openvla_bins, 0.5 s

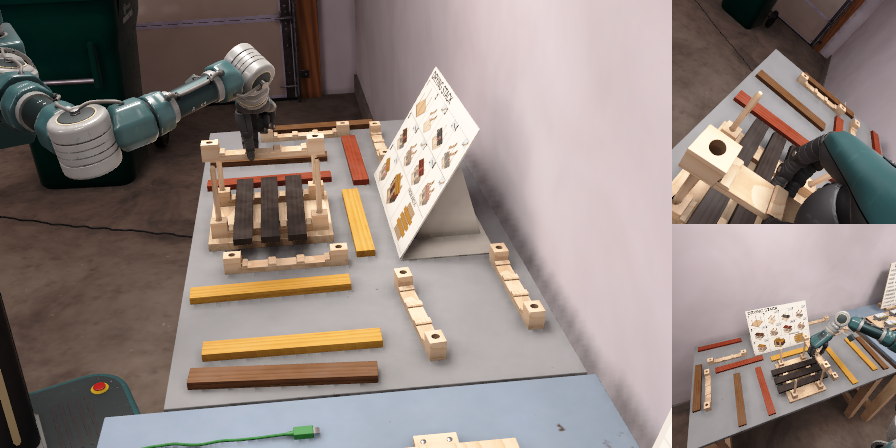R -170 -148 1604, 4 88 46, -8 -46 88, 22, tips 15 28 124, 24 65 125, 7 65 125, -10 43 56, -22 42 51. Base. Camera 796, -5 -89 -46

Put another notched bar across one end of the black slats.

129 137 133 129 131 127 18 129 127 128 128 128 128 128 128 128 128 128 128 128 128 128 128 128 128
